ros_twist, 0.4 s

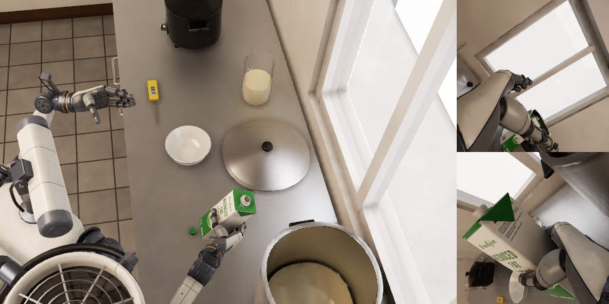R 425 -306 276, 71 70 -9, 61 -67 -42, 62, tips 15 12 125, 20 89 126, 3 89 125, -13 89 122, -29 92 108. L 403 72 515, -17 -97 16, -99 17 -3, 96, tips 15 12 123, 21 -106 124, 4 -106 125, -13 -107 122, -28 -104 102. Camera -271 -727 1764, 49 30 -82, 57 -82 4

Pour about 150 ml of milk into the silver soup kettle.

right_twist: {linear: {x: 0.003, y: -0.129, z: 0.180}, angular: {x: 0.11, y: 0.19, z: -0.28}}
right_gripper: {position: 0.047}
right_thumb: {thumb_x: 0.000, thumb_y: 0.000, thumb_z: 0.000}
right_index: {index_x: 0.000, index_y: 0.000, index_z: 0.000}
right_middle: {middle_x: 0.000, middle_y: 0.000, middle_z: 0.000}
right_ring: {ring_x: 0.000, ring_y: 0.000, ring_z: 0.000}
right_little: {little_x: 0.000, little_y: 0.000, little_z: 0.000}
left_twist: {linear: {x: 0.000, y: 0.000, z: 0.000}, angular: {x: 0.00, y: 0.00, z: 0.00}}
left_gripper: {position: 0.096}
left_thumb: {thumb_x: 0.000, thumb_y: 0.000, thumb_z: 0.000}
left_index: {index_x: 0.000, index_y: 0.000, index_z: 0.000}
left_middle: {middle_x: 0.000, middle_y: 0.000, middle_z: 0.000}
left_ring: {ring_x: 0.000, ring_y: 0.000, ring_z: 0.000}
left_little: {little_x: 0.000, little_y: 0.000, little_z: 0.000}
